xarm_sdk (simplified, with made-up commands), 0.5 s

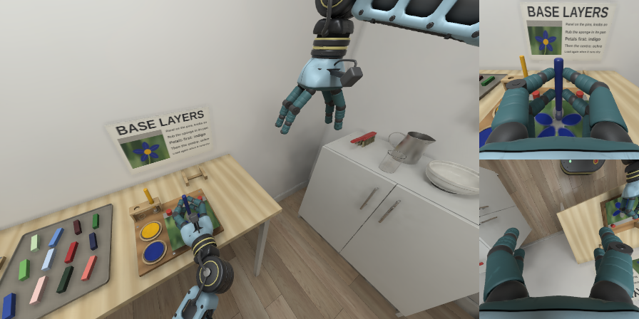R 465 -232 387, 0 0 -100, 0 100 0, 112, tips 19 -66 131, 19 66 131, -19 66 131, -19 -66 131. L 480 101 124, 93 38 0, 38 -93 0, 7, tips 19 11 131, 19 -12 131, -19 -12 130, -19 11 130. Base. Camera 139 -15 547, 79 -12 -60, -16 -99 0
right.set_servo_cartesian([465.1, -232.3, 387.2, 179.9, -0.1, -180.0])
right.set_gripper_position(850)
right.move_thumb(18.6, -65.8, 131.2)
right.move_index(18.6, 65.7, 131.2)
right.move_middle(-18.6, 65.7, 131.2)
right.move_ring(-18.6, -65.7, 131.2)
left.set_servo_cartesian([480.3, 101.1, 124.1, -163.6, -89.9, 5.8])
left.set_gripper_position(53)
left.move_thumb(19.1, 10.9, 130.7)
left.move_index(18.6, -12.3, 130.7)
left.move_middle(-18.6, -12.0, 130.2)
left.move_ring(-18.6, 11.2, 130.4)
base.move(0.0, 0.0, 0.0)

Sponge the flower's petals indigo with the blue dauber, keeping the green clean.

right.set_servo_cartesian([465.0, -232.5, 387.1, 180.0, -0.1, -180.0])
left.set_servo_cartesian([501.6, 105.4, 123.2, -178.9, -90.0, 21.3])
left.set_gripper_position(0)
left.move_thumb(18.7, -2.4, 124.7)
left.move_index(18.6, 10.4, 119.0)
left.move_middle(-18.6, 8.6, 119.5)
left.move_ring(-18.6, -9.7, 119.5)
base.move(0.1, 0.3, 0.0)
